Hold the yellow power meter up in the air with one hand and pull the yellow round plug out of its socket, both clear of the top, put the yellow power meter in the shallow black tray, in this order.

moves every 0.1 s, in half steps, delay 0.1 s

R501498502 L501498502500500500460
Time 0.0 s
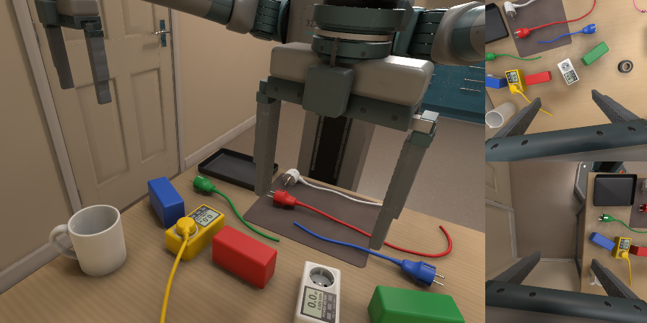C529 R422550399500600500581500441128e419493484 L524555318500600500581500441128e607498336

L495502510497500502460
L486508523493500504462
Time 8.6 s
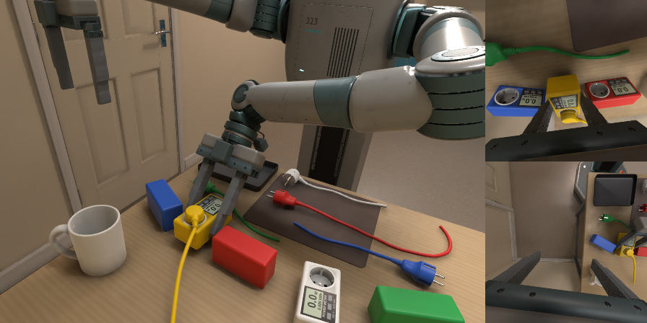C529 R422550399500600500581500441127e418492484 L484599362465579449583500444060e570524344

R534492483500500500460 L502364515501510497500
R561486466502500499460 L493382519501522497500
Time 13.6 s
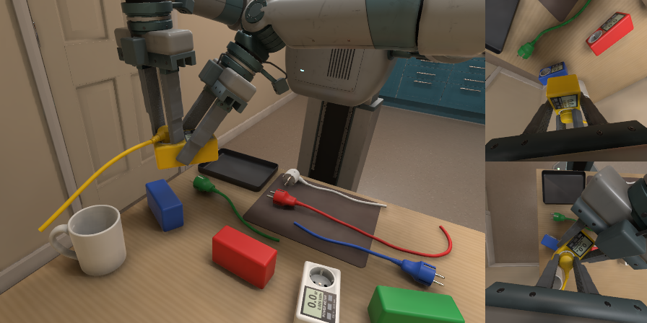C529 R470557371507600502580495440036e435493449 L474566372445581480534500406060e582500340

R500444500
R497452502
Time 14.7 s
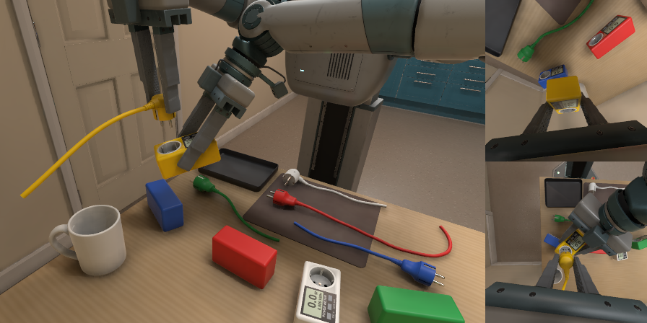C529 R469544370508600502580495440036e437487449 L474569372447583481534500406060e581501340

R522550456503500505500 L521510548502522506500
R530570439503498505500 L529514565503532508500
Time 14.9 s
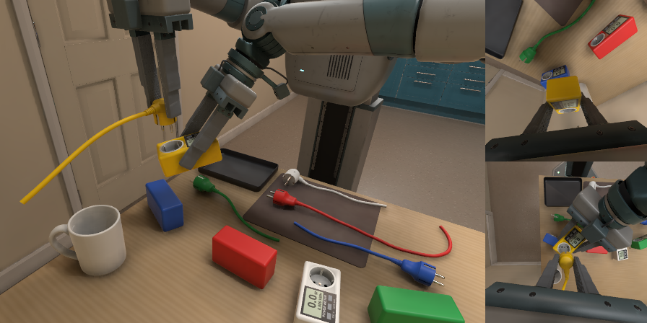C529 R470547368507600502580496440036e438487448 L475569374445582483531501405060e582502340

R533590429504498507500 L535518582502538511500
R532604430504498507500 L539520591502542511500
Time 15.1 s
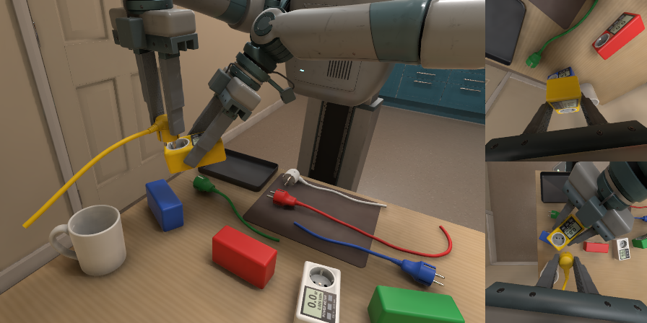C529 R473553363506600504580498440036e441490443 L477571380442581489522502402060e584504339

R528616442 L540520598502544511500
R520624457500500504500 L541520599502546511500
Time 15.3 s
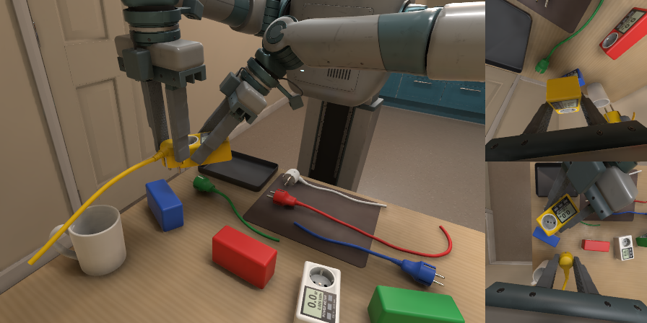C529 R475562357504600506580500440036e446495436 L480572387439579496510503401060e587507338

R512626474499500503500e525570465 L541520599503546512500e530534491
R507622489 L542520601503546512500e525536491
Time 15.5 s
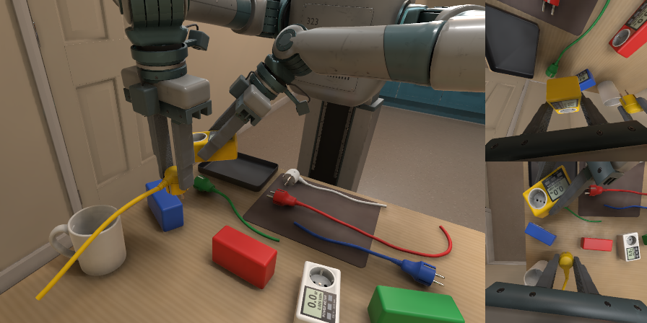C529 R477572353503600507580501440036e449500431 L484574395436577504497503400060e589510337

R503598498 L544522600503546512500e522534493
R501572502e502536496 L547524600503546512500e517536497
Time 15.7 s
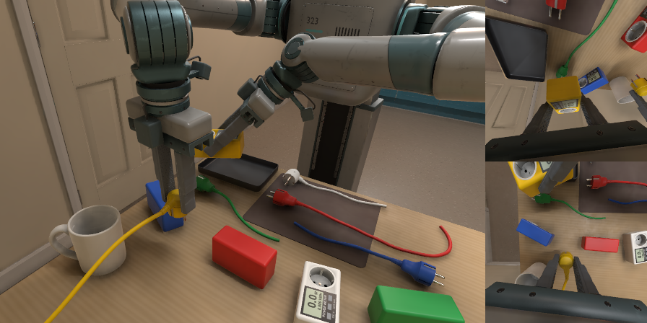C529 R477582352503600507580502440036e451505429 L487576403435575513484504401060e591512336

R501542502e504530495 L546534603502544511500
Re504522495 L548544607502540511500
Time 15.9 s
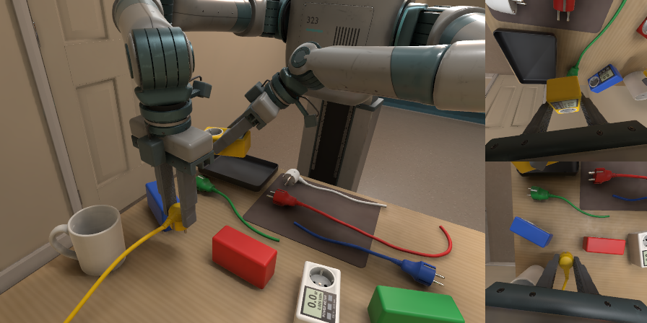C529 R477588352503600506580502440036e451509429 L491578411435572522471503404060e592515336

L547558600501532509500
L541566588502520506500
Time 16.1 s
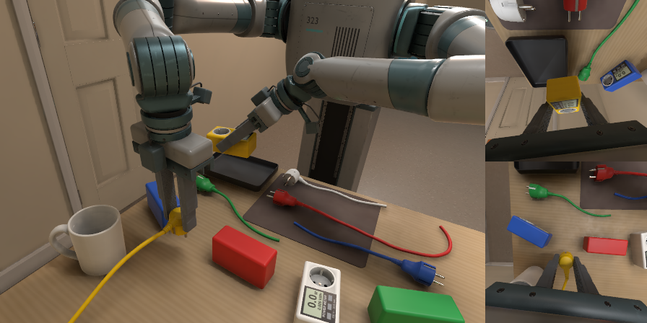C529 R477590352503600506580502441036e451511429 L494582419435570530461503408060e592520336

R499498503 L531562568
L522548550
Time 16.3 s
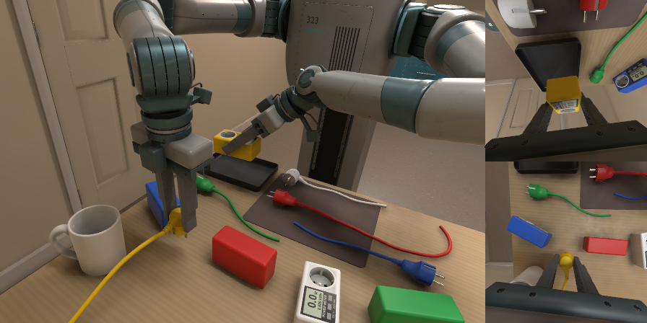C529 R477590352503600506580502440036e451511429 L498588426436569534455502411060e592527337

L513528528500502500500
L507512515
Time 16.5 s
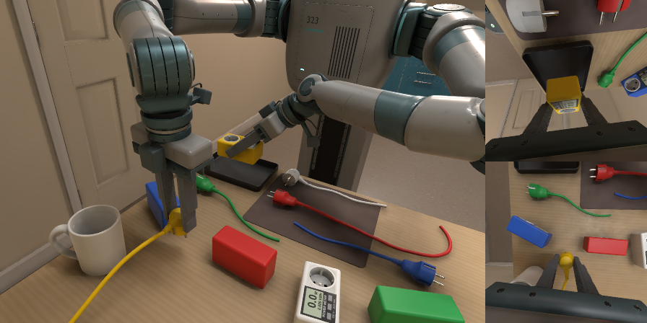C529 R477590352503600506580502440036e451511429 L499592430436569534455502411060e591534338

hold
hold
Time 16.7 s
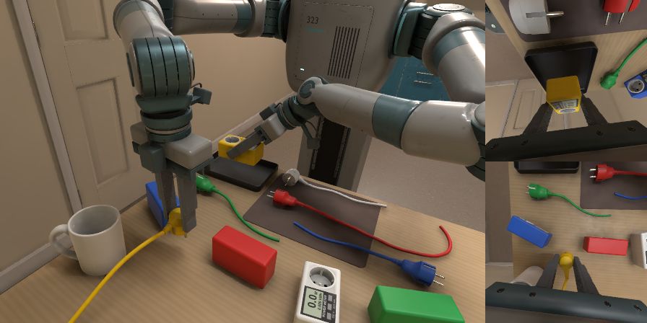C529 R477590352503600506580502440036e451511429 L500593431436569535454502411060e590536339

hold
R501510502 L498510501498500501500
R501522502 L496522500
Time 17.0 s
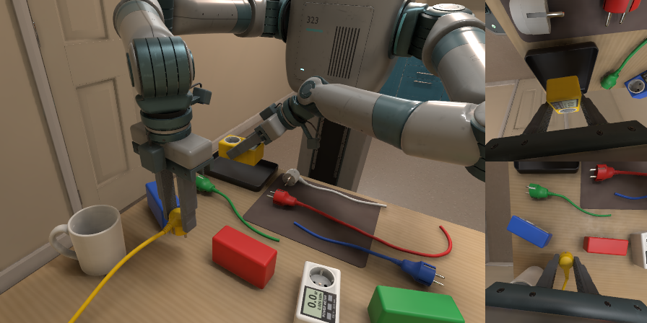C529 R477590352503600506580502440036e451511429 L500593431436569535454502411060e590536339

R501534502500498500500 L494534502498498501500
R499538503 L496540500499498503500
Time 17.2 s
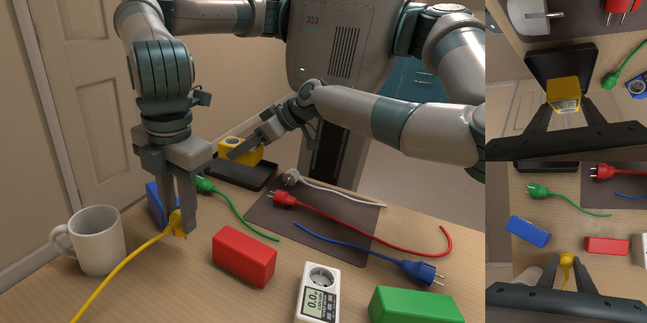C529 R477591352503600506580502440036e451512429 L499595431436569534454502411060e590538339

R500536504 L497536502
R502528503 L499530503
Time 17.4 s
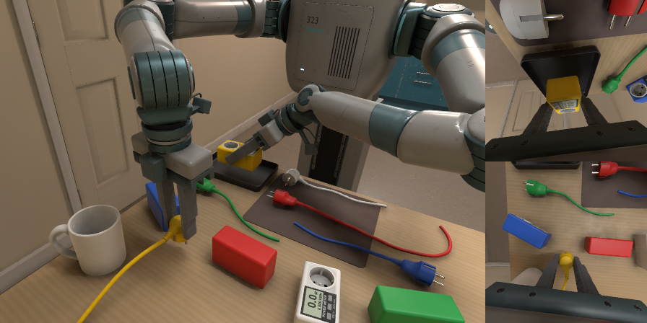C529 R477595352503600506581502441036e451514429 L499598431436569534455501411060e591541340

R502522503 L501524502498498501500
R501520502 L501520502
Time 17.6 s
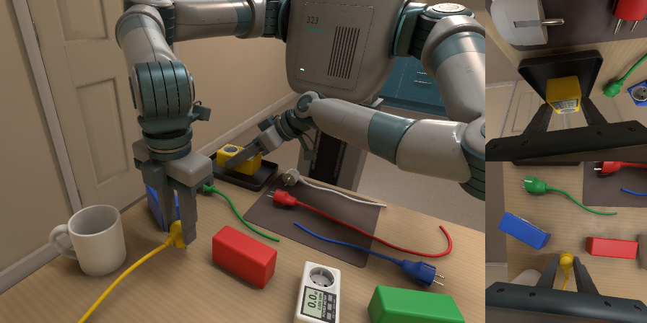C529 R477597352503600506581502441036e451516429 L499601431435568534455501411060e591544340

L501512502
hold
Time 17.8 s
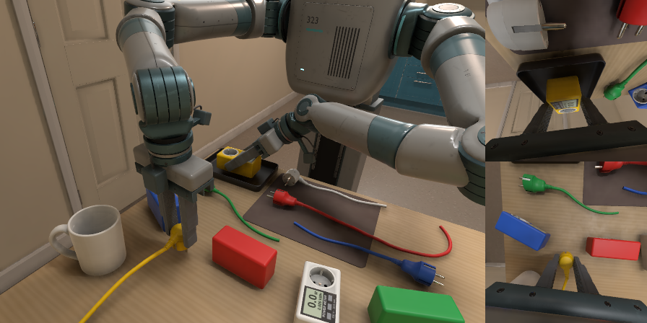C529 R477599352503600506581502441036e451517429 L499603431435568533455501411060e592546341

hold
hold
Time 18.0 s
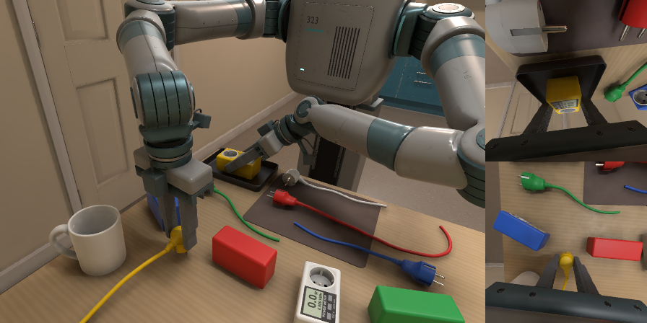C529 R477600352503600506581502441036e451518428 L499604431435568533456500410060e592547341

R502498503500500500520 L502500503500500500518
hold
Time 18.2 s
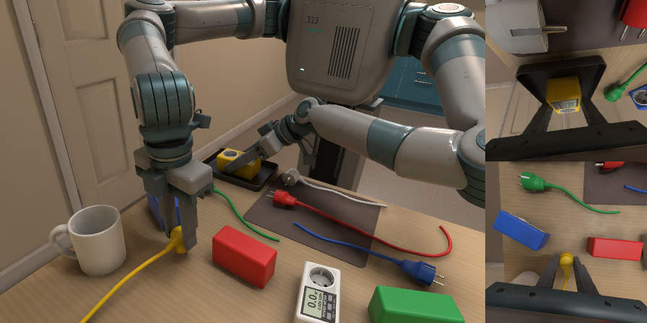C529 R477600352503600506581502441036e451518428 L499604431435568533456500410060e592547341

hold
hold
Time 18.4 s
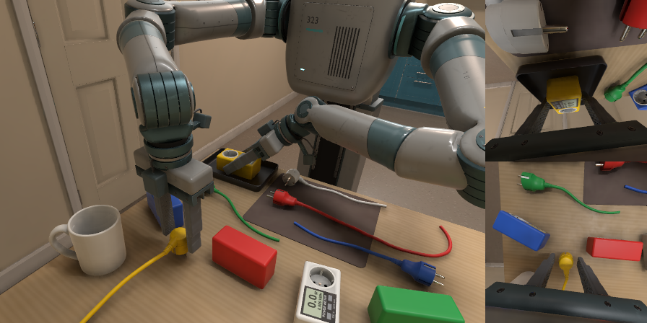C529 R477600352503600506581502441056e451518428 L499604431435568533456500410078e592547341

R499496503 L499496503
R499482503 L499484503
R499460503 L499468503
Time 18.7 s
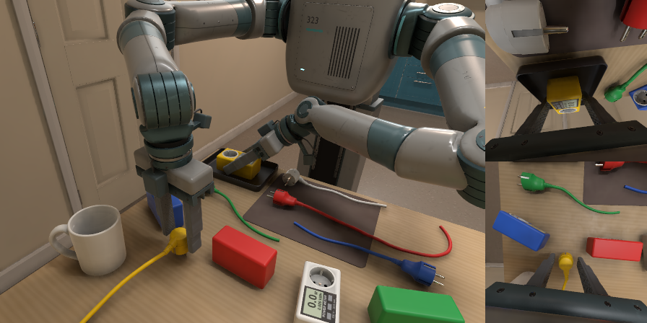C529 R477600352503600506581502441056e451518428 L499604431435568533456501410078e592547341

R501430502 L501442502
R501404502 L500420500
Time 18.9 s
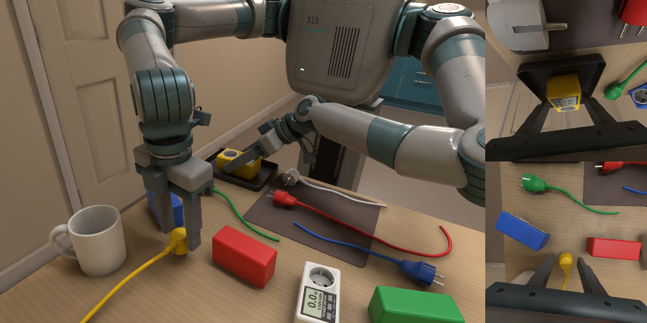C529 R477598352503600506581502441056e451516429 L499602431435568533456501410078e592546341

R501390502 L496400493
R499388503 L493390488
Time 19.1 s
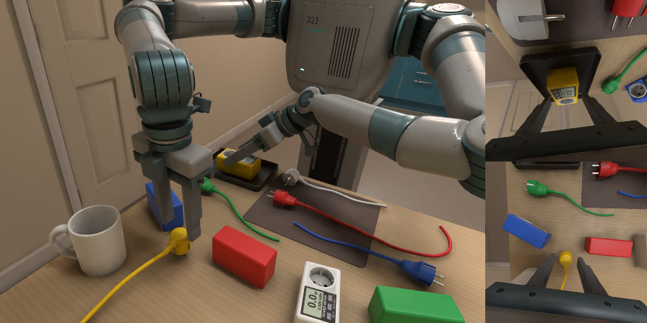C529 R477591352503600506581501441056e451513429 L499596431435568533456501410078e591541340

R500404504 L488390481
R502428503 L487398480e501386487
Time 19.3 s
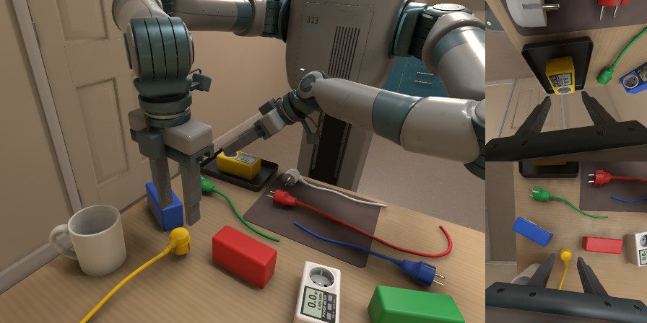C529 R477582352503600506581501441056e451507429 L498588430435568533456500410078e590533338

R501456502 L488420481
R501478502 L490440488
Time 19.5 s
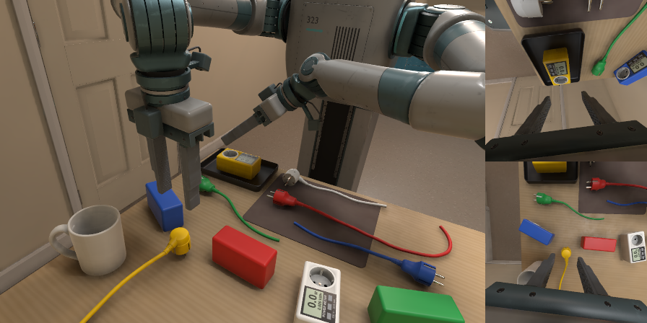C529 R477575352503600506581501441056e451504430 L497579428435568533456500410078e589524337

L494466494
L499482498
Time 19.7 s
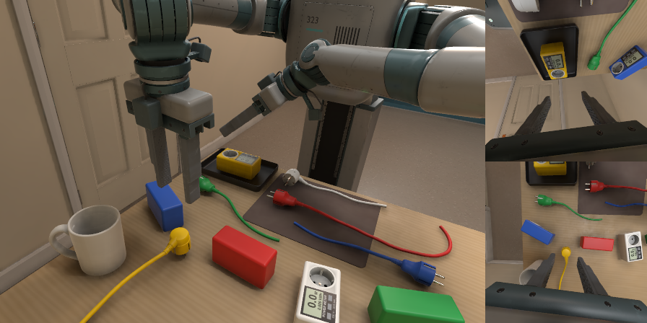C529 R477573352503600506581502441056e451502430 L496573426435568533456500410078e590518337

hold
hold
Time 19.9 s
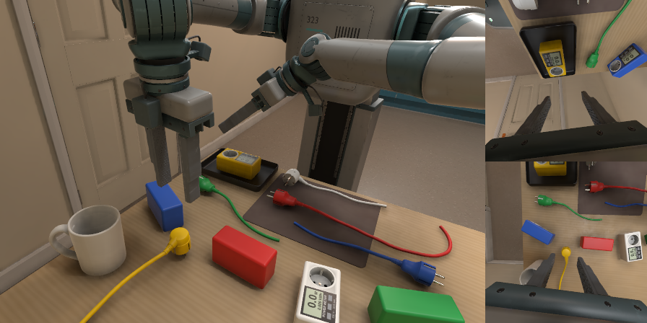C529 R477573352503600506581502441056e451502430 L496572426435568533456500410078e590516337

hold
hold
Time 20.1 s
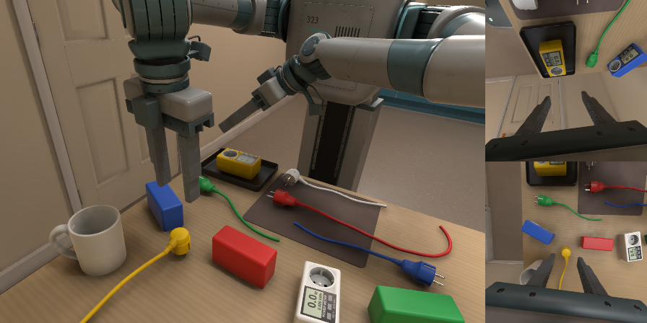C529 R477573352503600506581502441056e451502430 L496571426435568533456500410078e590515337

L499500503
hold
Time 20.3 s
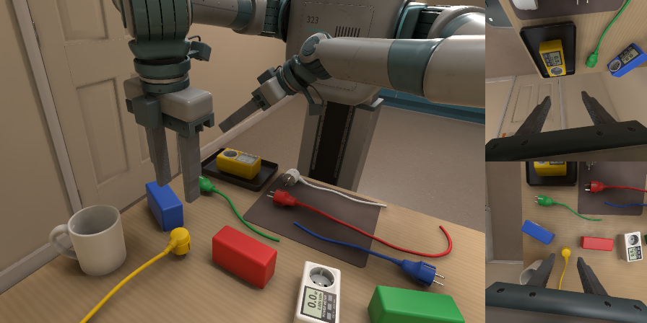C529 R477573352503600506581502441056e451502430 L496571426435568533456500410078e590515337

hold
hold
